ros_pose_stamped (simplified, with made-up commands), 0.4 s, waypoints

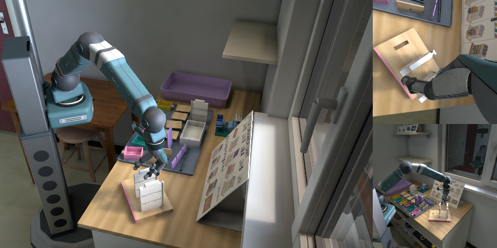R 256 -547 171, -56 -20 -80, 78 18 -60, 1, tips 67 28 114, 21 47 121, 6 41 65. Base. Camera 49 -1319 948, 34 75 -56, 92 -38 5
pose: {position: {x: 0.2565, y: -0.5467, z: 0.1710}, orientation: {x: -0.581, y: -0.751, z: 0.266, w: 0.169}}
gripper: {position: 0.0006}
thumb: {thumb_x: 0.0668, thumb_y: 0.0284, thumb_z: 0.1142}
index: {index_x: 0.0208, index_y: 0.0473, index_z: 0.1211}
middle: {middle_x: 0.0058, middle_y: 0.0407, middle_z: 0.0645}
base: {forward: 0.0000, left: 0.0000, turn_left: 0.000}

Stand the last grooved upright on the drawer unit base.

pose: {position: {x: 0.2739, y: -0.5463, z: 0.1692}, orientation: {x: -0.476, y: -0.816, z: 0.305, w: 0.115}}
gripper: {position: 0.0010}
thumb: {thumb_x: 0.0662, thumb_y: 0.0284, thumb_z: 0.1141}
index: {index_x: 0.0203, index_y: 0.0479, index_z: 0.1206}
middle: {middle_x: 0.0055, middle_y: 0.0413, middle_z: 0.0654}
base: {forward: -0.0002, left: 0.0000, turn_left: 0.000}
